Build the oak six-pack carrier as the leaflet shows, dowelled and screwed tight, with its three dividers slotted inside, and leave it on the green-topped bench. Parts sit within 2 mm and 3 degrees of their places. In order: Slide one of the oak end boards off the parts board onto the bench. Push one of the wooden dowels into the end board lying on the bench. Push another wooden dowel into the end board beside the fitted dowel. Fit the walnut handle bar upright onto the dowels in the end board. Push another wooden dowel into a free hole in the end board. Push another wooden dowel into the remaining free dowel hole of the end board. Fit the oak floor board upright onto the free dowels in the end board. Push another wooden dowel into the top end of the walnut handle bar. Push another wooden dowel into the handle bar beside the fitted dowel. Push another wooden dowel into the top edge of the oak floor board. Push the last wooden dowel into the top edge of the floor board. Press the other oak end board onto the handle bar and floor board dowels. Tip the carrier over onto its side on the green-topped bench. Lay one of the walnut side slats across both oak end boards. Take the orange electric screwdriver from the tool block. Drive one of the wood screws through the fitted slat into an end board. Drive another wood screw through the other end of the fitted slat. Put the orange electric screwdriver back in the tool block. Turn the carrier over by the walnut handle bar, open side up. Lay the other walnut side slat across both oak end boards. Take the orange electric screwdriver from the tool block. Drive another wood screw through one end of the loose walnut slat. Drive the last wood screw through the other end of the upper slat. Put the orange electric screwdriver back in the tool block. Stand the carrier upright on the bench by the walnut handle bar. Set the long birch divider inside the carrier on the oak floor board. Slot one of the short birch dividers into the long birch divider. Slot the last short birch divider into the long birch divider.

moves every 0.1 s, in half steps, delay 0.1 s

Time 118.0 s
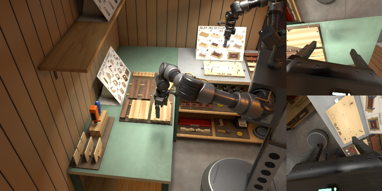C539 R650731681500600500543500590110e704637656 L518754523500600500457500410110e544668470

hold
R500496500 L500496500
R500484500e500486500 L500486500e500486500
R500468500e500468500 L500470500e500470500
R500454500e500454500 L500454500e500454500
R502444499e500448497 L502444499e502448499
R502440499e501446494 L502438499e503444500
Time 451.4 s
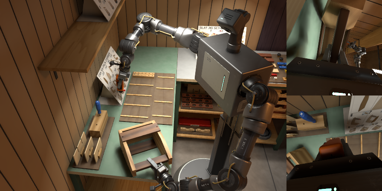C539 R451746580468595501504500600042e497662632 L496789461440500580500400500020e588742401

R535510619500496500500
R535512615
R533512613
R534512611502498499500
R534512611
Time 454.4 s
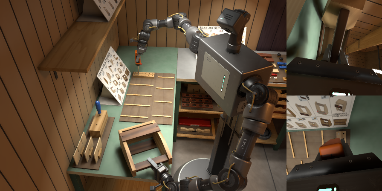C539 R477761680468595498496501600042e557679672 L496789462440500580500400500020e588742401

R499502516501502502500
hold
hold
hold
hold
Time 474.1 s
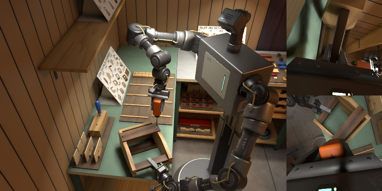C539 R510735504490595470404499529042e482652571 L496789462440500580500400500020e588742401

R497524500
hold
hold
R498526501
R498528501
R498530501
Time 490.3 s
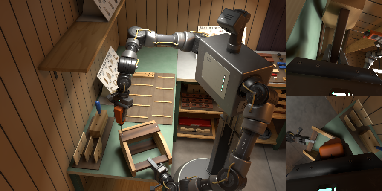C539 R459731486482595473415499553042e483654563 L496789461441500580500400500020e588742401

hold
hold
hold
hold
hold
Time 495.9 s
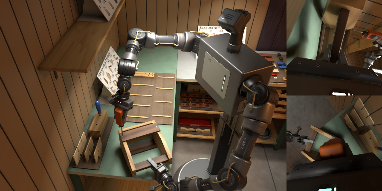C539 R460734486483595474415499552042e483656563 L496789462440500580500400500020e588742402

hold
R498522501
R497524500
hold
hold
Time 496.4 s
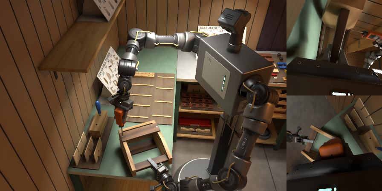C539 R460734486483595474415499552042e483656562 L496789462440500580500400500020e588742402

R497524500
hold
R498524501
R498526501
hold
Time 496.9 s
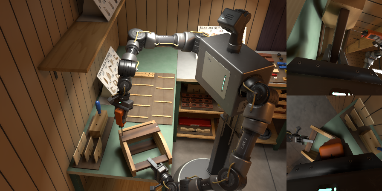C539 R460734486482595474415499552042e483656563 L496789462440500580500400500020e588742402

R497526500
R497526500e498510501
R497528500e498510501
R497530500
R497530500
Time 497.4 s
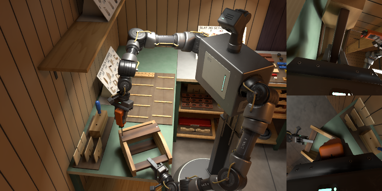C539 R460735486483595474414499552042e483656562 L496789462440500580500400500020e587742402

R497532500
hold
hold
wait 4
R498522501
R500512500
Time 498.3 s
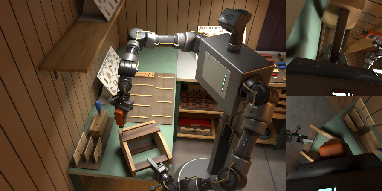C539 R460735486483595474414498551042e483656562 L496789462440500580500400500020e587742402

R500502500
R502490499
R503476500
R499462506499504498500 L498498501497500500500
R481462525499516498500 L496486501490500497500
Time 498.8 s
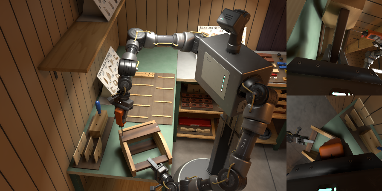C539 R460732486483595473415500553042e483654563 L496789462440500580500400500019e588742401

R460472548500530500500 L490472500483502493500
R445488561500540500500 L483456497471502491500
R442496563500542500500 L480446492465504488500
R443504562500544500500e497500527 L477440485462504488500
R445506558501544502500e498502521 L476438480462506488500
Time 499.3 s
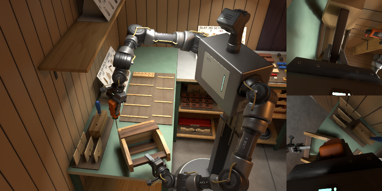C539 R449729498477595479432500574042e482653569 L493781462444520580494402520020e585732392

R446512555501544502500e497510517 L477438477460508489500
R444520556501542502500e496516512 L475440478461508490500
R442526556500542500500e496520508 L472440478459510490500
R442526553498542501500e496518501 L473444482459510490500
R444526552498544501500 L476448490459510490500
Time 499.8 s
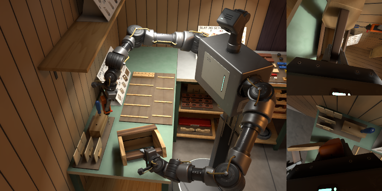C539 R435733511471595489463500593042e482656573 L487767459454548574489414550020e575711384

R445528554501544502500 L479452498460508492500
R444534552501542502500 L483456507458508493500
R442538546501540502500 L483460514458508493500
R442546539500538500500 L487466526458508493500
R446546531500534500500 L488472538459506494500
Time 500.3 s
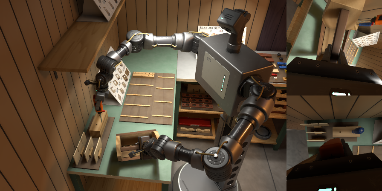C539 R420743524469595501500499600042e481664568 L481756461463575555490438578020e557688389

R458542520500526500500 L490478551458504496500
R469534512500518503500 L492482562458502496500
R484518502 L494486571457502494500
R496506501 L493490576455502495500
L490494576456506497500
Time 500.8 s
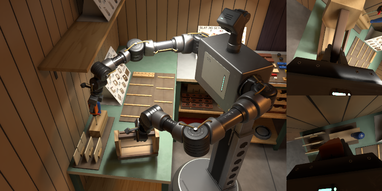C539 R413750527468595505514500599042e482671561 L479752476467591527490468594020e538675411

R502496499 L487496575460510496500
L482496572470520499500
L476494563476526500500
L475490552482532503500
L477488541488536504500
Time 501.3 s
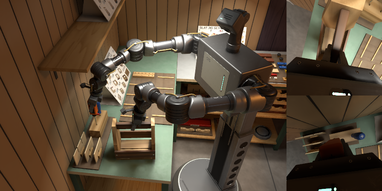C539 R413751527469595505514500599042e482671561 L474753491472596505503496600020e528669438

L484486526493538505500
L488488514497538502500e500484510
L489488505498538501500e501482502
L488488501498538501500
L487488502500540503500
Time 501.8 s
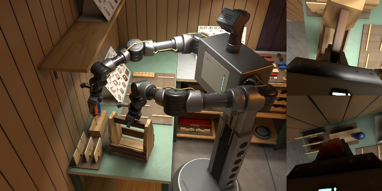C539 R413751527469595505514500599042e482671561 L469753496473596511539501592020e527666446

L490490502500538503500
L492494503500536503500
L494496502500532503500
L497500500500520500500
L502504499
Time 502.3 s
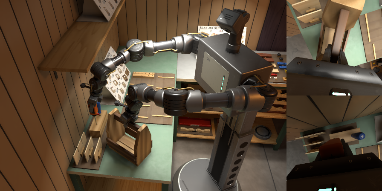C539 R413750527468595505514500599042e482671561 L466754496477596518564501577020e527666446

L503504500
hold
hold
L502496499500500500500
hold
hold
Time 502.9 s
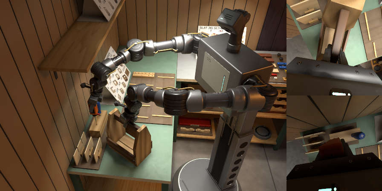C539 R413751527468595505514500599042e482671561 L466754496477596518564501577020e527666446

hold
R499500508 L502496499500500500521
R496504515 L500500500
R496506522
R495506521
R496512515 L503500500
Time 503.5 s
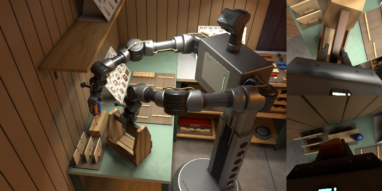C539 R412752531468595505514500599042e481671563 L466754496477596518564501577041e527666446

R499520506 L504498499
R502528499 L508488497498500501500
R503534498 L511474495
R502542499 L516454491
R502548499 L517440486500498500500
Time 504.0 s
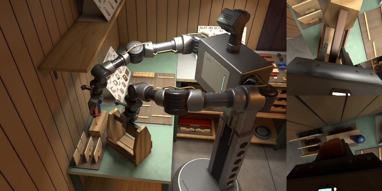C539 R412760531468595505514500599042e481677562 L468750495477596518564501577041e528663444

R500546500 L512434479502492499500
R502542499 L504438470502484496500
R503530500 L494460460503474493500
R502522499500500500520 L483482455503466493500
L477498453503462490500
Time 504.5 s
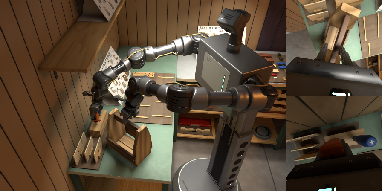C539 R412769531468595505514500599042e482684560 L468738488477596516551498586041e530656439

L475500454503460490500
R501500502 L476504456503460490500
R503498500 L480508458503460493482
R506484501 L482514461503460493500
R510466500 L485516462503458493500
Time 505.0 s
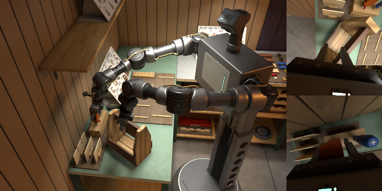C539 R412769531468595505514500599062e482683560 L462740477479597511520493598039e529659440

R514444500 L489520466503458493500
R519428496e490442531 L493522469501458494500
R520420498 L496526471501460494500
R526420502502498499500 L498528472501460494500
R544432513504486499500 L498532472501460494500
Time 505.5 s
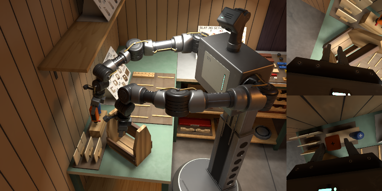C539 R416753531468595505514500599062e480671568 L460746470482598506486491599023e528665442

R559444525507474500500 L497530475501460494500
R571460538509464499500 L497528475501460494500
R576470545510460498500e506466589 L498528477501460494500
R578474545513458498500e512460582 L498524477499464496500
R579478542513458498500e515458573 L499520481500472497500
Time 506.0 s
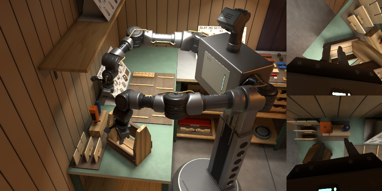C539 R430743538467594503489493599062e480663585 L460752464485599502457491590023e527670444

R579478540512458499500e517452566 L498510487502482499500
R582484540512458499500e520450559
R583486542512458499500e522458558
R584490543513456498500e520472557
R585494541513458498500e520478552
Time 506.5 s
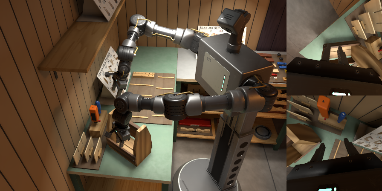C539 R449738548466594500456484588062e485653601 L459754462486599502447491584023e527673446

R586498539512458499500e522470545
R589502540512458499500e522474538
R589502540512458499500
R589504540513458501500
R586504539513460501500
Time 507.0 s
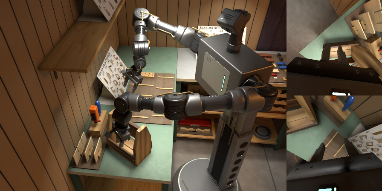C539 R472738558465594497427475563062e491647614 L459754462486599502447491584023e527673446

R572504533510466500500
R552502522507474500500
R528502512504486499500
hold
R502500499502500499500
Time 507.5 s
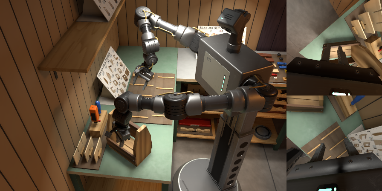C539 R483738563465594496417471547062e492648618 L459754462486599501447491584023e527673446

hold
R500500500
R500506500 L502504499
R500518500e502512499 L502518499e500516503
R500534500e500528497 L502534499e500532503
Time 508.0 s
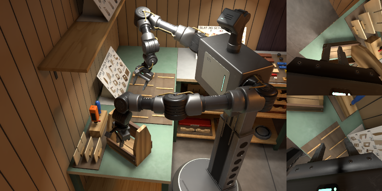C539 R483740563466594496417472548062e492648618 L459755462485599501447491584023e527674446

R500542500e500538500 L500544500e500542503
R500538500e501538502 L498538501e500536500
R500524500e503526500 L500524500e500526500
hold
R502498499
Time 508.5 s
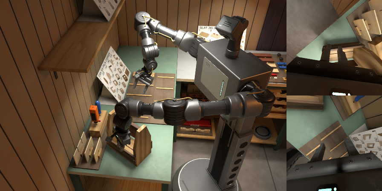C539 R483747563466594496417472548062e492655618 L459763462486599501447491584023e527681446

hold
hold
hold
hold
L502500499
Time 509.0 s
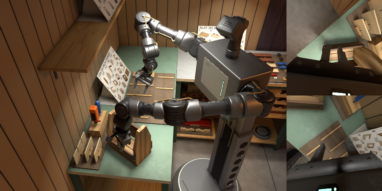C539 R483747563466594496417472548062e492655618 L459763462486599502447491584023e527681446

L503500498 B500500499
R501500502 B500500498
R502500503 L500500497 B500500497
L500500497 B500500496
R501500504 L502500496 B500500496
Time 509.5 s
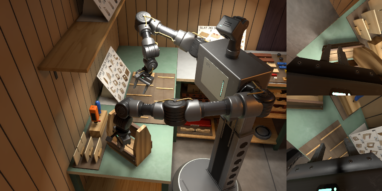C539 R484747564466594496417472548062e493655618 L459763462486599502448491585023e527681446

R501500504500502500500 L503500493500498500500 B500500495
R502498503 L505498489 B500500494
R504498502 L505500489500498500500 B500500493
R502500503 L506500488500498500500 B500500493
L505500487 B500500493
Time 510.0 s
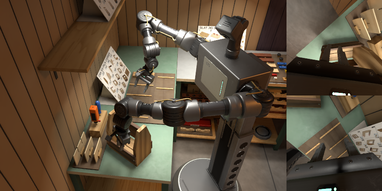C539 R485747568466594497418472550062e495655621 L459763464486599502448491585023e526681445

R501500504 L507498483500496500500 B500500492
L507498483 B500500491
R502500503500502500500 L509500481500496500500 B500500490
R502500503 L508500480500496500500 B500500490
R502500503 L508500477500496500500 B500500489
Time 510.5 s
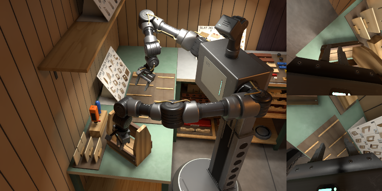C539 R487747573466594499421472554062e499656627 L458763465486599502449491585023e523680442

R502500503 L510500476500496500500 B500500488
R502500503 L510500476500496500500 B500500488
L510500473500494500500 B500500487
R501498502 L513500469500494500500 B500500487
R502500503 L514500468499494498500 B500500486
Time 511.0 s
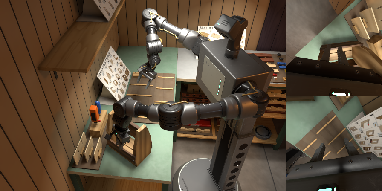C539 R489747579466594500423472557062e503656631 L458763465485599502449491586023e522680439

R502500503500502500500 L514500468499494498500 B500500485
R502500503 L513498469500494500500 B500500484
L513500466500494500500 B500500484
R501500502 L513500464500494500500 B500500484
R501500502 L515500462500494500500 B500500483
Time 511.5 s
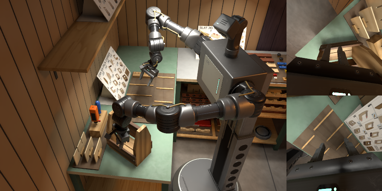C539 R493747587466594502427472562062e511656639 L458763466486599501449492586023e518680435

L517500461500494500500 B500500482
R502500503 L517500461500492500500 B500500482
L517500458500492500500 B500500481
R502498503 L516500457500492500500 B500500481
R501498502500502500500 L518500456502492499500 B500500481
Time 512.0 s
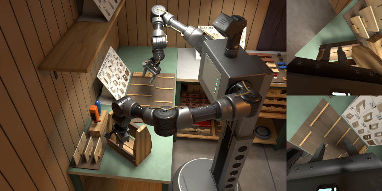C539 R497747595466594504431472567062e517656645 L458763467485599501450492586023e515680432

L518500453502492499500 B500500480
R501500502 L518500453500492500500 B500500479
R502500503 L518500453500492500500 B500500479
L518500453500490500500 B500500478
L520500452500490500500 B500500478
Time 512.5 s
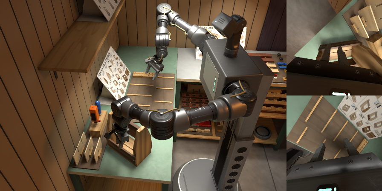C539 R504747605466594508437472572062e529656653 L457763467486599502450491586023e511681427

R503500500e501486494 L521500451500490500500 B500500477
L522500448500490500500 B500500478
L520500445499490498500 B500500477
Re500492497 L520500445499490498500 B500500477
R501500502e501484494 L521500446500490500500 B500500476
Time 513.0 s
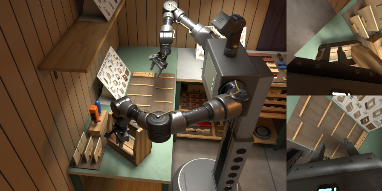C539 R511747613467594510443472577062e540654659 L457763467486599501450492586023e507681424

R501500504e503482493 L524500447500490500500 B500500476
R502498503500502500500e501486494 L522500445500490500500e523494449 B500500475
R503498500e500486493 L523500442500490500500 B500500475
R503500500 L522498441500490500500 B500500475
L522500441500490500500 B500500475
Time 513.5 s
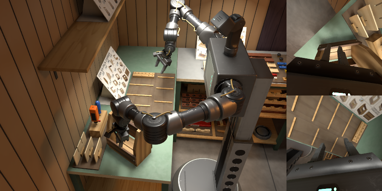C539 R520747623468594513451472583062e552650664 L457763468485599502451491587023e504680421

L522498441500490500500 B500500474
R501500502e500492497 L523500439499488498500 B500500474
Re499490496 L523500439499488498500 B500500474
L523500439500488500500 B500500474
L525500438500490500500 B500500474
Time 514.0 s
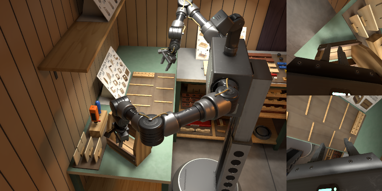C539 R530747632470594516459472587062e566649669 L457763468486599501451492587023e500681420

L524500437500488500500 B500500474
Re499492496 L524500437502488499500 B500500473
R501500502 L523500439502488499500 B500500473
L525500438500490500500 B500500473
L524500437500488500500 B500500473
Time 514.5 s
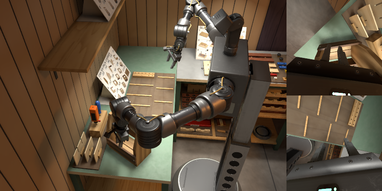C539 R541747639471594519468472590062e580648672 L457763468486599502451491587023e497681417

L527500437500488500500 B500500474
L526500436500488500500 B500500473
L526500436499488498500 B500500473
L524500437499488498500 B500500473
L524500437500488500500 B500500474
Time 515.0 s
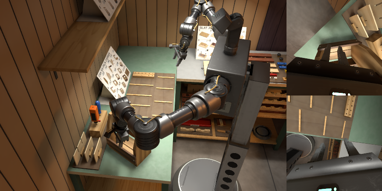C539 R552747646473594522477472593062e595648675 L457763468486599502450492586023e495682416

L524500437500490500500 B500500474
L526500436500490500500 B500500473
R502498499 L525500438500488500500 B500500473
L525500438500488500500e539496451 B500500474
L524500437500488500500e539494451 B500500474
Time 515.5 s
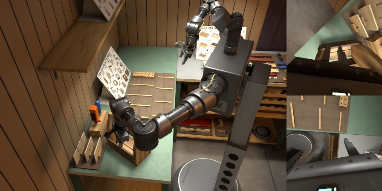C539 R563747651475594524485472595062e607648676 L457763468486599502451491586023e495682415

L524498437500488500500 B500500474
L524500437500488500500 B500500474
L525500438500488500500 B500500474
L525500438499490498500 B500500474
L523500439499490498500 B500500474
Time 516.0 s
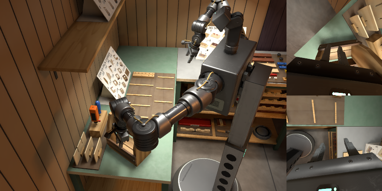C539 R576747655478594527495472596062e624648676 L457763468486599502450491586023e494681415

R498500501e500510503 L523500439500488500500 B500500475
R497500500e502516506 L523500439500488500500 B500500476
Re502516506 L523500439500488500500 B500500475
L522500441500490500500 B500500476
R500500500 L523498442500490500500 B500500476
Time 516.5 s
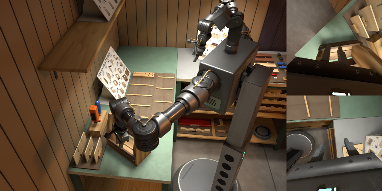C539 R588747658481594528503472596062e638650676 L457763467486599502450491586023e495682415

Re502510503 L523500442500490500500 B500500477
R497500500 L522500445500490500500 B500500476
L522500445500490500500 B500500477
Re500510503 L522498445500490500500 B500500478
R500500500500498500500 L522500445500490500500 B500500478
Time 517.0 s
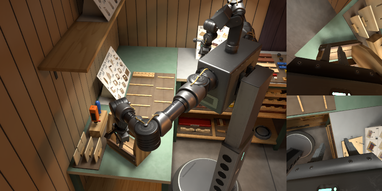C539 R599747660483594530511472595062e650652674 L458763467486599502450491586023e497682415

R499500498e503516505 L521500446500490500500e545508466 B500500478
Re500514503 L520500449499490498500 B500500478
R497500500 L520500449499490498500 B500500479
L520502449500490500500 B500500480
R496500501 L519500447500490500500 B500500480
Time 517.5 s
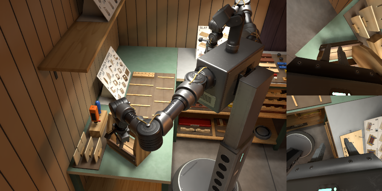C539 R609747661485594531518472594062e662655671 L458763466486599502450491586023e500683416

L520500449500490500500 B500500481
L520500452500492500500 B500500481
R498500501e498508501 L519500455500492500500 B500500482
L518500456500492500500 B500500482
R498500501 L517500458498492501500 B500500483
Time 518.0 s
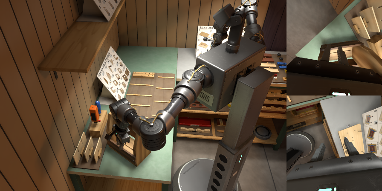C539 R618747661487594532524472593062e672656668 L458763465486599502449491586023e503683417

L517500458498492501500e537504479 B500500483
R497500500500498500500 L516498460500492500500e535506480 B500500483
R497500500 L514500461500492500500e535504480 B500500484
R497500500 L516500460500492500500e539502480 B500500485
R496500501 L517500461500494500500e539504480 B500500486
